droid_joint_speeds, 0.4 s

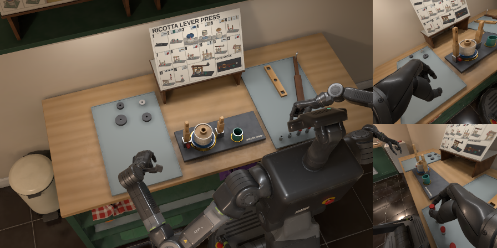R joints 52 74 -81 106 134 -43 -30, 320 -215 129, -44 52 -73, 76 65 1, 3, tips 15 33 124, 16 58 125, 7 44 65, -10 41 57, -21 41 53. L joints -23 49 36 106 89 -73 -19, 325 436 152, -2 -37 -93, -97 25 -8, 16, tips 15 -25 124, 15 -68 126, 6 -43 74, -10 -40 66, -22 -39 59. Torso joints 368. Base. Camera -403 583 1708, 48 -19 -86, -35 -94 1

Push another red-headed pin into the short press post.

[0.34, -0.17, -0.22, 0.40, -0.91, 0.25, 0.59, 1.00, 0.000, 0.000, 0.000, 0.000, 0.000, 0.000, 0.000, 0.003, -0.005, -0.002, 0.002, -0.002, 0.000, 0.001, -0.003, 0.00, 0.00, 0.00, 0.00, 0.00, 0.00, 0.00, 0.84, 0.000, 0.000, 0.000, 0.000, 0.000, 0.000, 0.000, 0.000, 0.000, 0.000, 0.000, 0.000, 0.000, 0.000, 0.000, 0.002, 0.000, 0.000, 0.000]
